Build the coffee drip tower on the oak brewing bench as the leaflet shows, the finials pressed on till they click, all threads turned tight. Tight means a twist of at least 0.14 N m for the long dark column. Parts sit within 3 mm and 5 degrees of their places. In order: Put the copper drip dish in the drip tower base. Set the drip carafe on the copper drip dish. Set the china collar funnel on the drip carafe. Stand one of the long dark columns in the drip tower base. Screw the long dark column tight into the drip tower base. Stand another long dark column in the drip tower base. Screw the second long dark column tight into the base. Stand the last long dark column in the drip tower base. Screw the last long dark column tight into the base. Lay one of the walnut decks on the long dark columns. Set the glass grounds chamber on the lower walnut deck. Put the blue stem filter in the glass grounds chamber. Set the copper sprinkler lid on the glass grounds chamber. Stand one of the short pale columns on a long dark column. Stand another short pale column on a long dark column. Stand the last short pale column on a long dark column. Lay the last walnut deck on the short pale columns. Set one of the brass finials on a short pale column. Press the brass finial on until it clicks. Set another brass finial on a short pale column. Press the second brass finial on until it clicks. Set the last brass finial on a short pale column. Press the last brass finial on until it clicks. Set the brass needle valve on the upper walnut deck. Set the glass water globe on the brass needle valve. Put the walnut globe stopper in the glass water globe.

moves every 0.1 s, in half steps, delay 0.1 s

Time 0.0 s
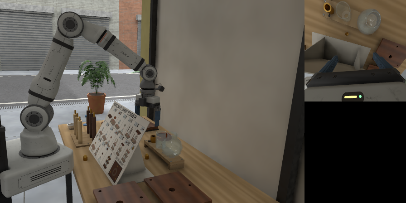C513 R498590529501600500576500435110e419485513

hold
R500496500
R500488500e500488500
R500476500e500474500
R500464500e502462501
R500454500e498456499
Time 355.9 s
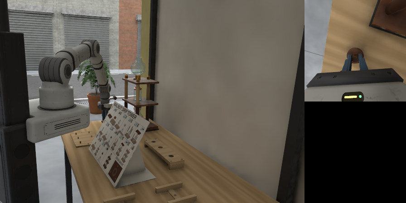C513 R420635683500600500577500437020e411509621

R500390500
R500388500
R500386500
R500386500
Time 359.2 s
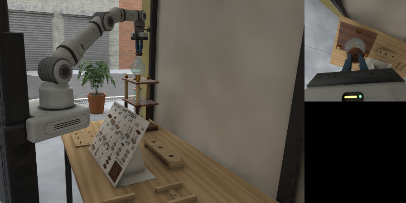C513 R479515676500600500577500437020e435474595

R500500500
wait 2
R498502499
R497506498
R495508497
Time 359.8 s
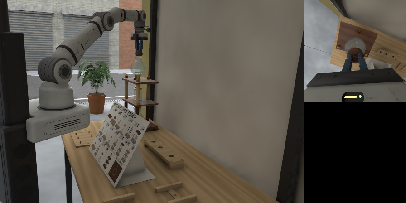C513 R479515676500600500577500437020e435473595

R495508497
R496508495
R498510496
R500510500
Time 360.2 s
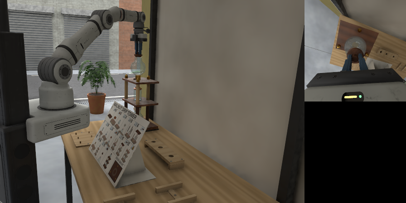C513 R478517675500600500577500437020e434471594

R500510500
R500512500
R500510500
R500508500
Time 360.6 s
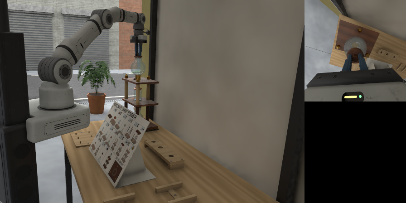C513 R478520675500600500577500437020e434471594

hold
R500500500
hold
hold
hold
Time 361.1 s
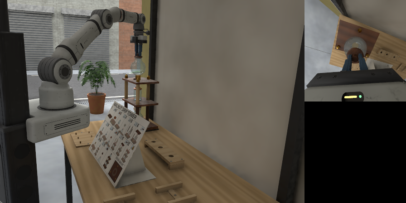C513 R478520675500600500577500437020e434471594

hold
hold
R500500500500500500518
hold
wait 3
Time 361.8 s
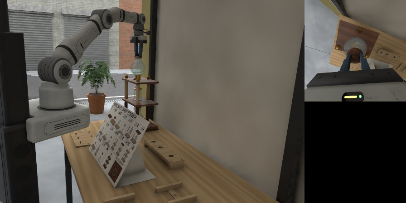C513 R478520675500600500577500437033e434471594

hold
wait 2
R498482499
R498462496
R494434487
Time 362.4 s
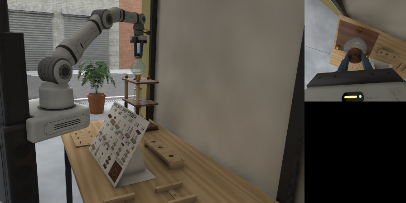C513 R478518675500600500577500437038e434471594

R486420473
R472428447
R459452422
R448480406
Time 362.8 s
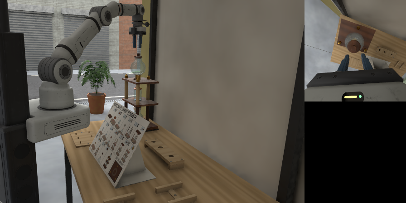C513 R474504668500600500577500437038e429459584

R447504403
R452516411
R459516423
R469510440
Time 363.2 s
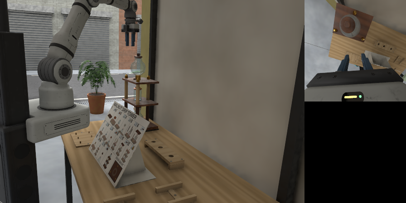C513 R464505649501600501577500437038e418444565

R479508461
R490504482
R497502493
hold
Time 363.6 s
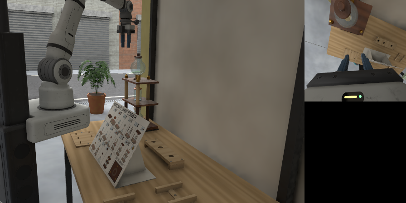C513 R460506642501600501577500437038e415441560

R500500500
hold
hold
hold
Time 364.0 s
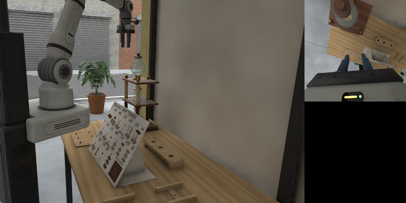C513 R460506642500600500577500437038e416441560

hold
hold
hold
hold
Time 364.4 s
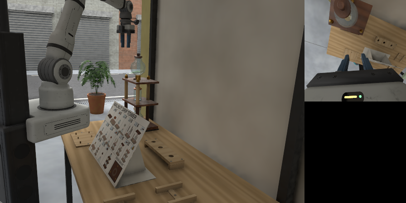C513 R460506642500600500577500437038e416441560

done
